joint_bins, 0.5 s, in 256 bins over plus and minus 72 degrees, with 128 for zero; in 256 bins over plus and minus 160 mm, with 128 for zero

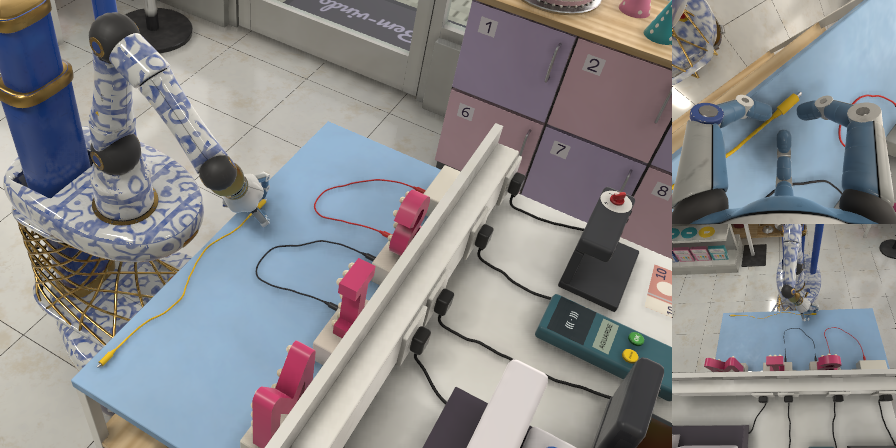R joints 12 6 4 126 39 59 -61, 393 92 17, 1 55 -84, 87 40 27, 32, tips 0 -23 132, 21 12 133, -21 12 132. Torso joints 305. Base. Camera 1065 -895 1225, -30 62 -72, 86 50 8

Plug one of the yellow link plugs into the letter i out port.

127 129 129 130 129 125 127 31 128 132 128 123 125 128 133 126 129 128 128 128 128
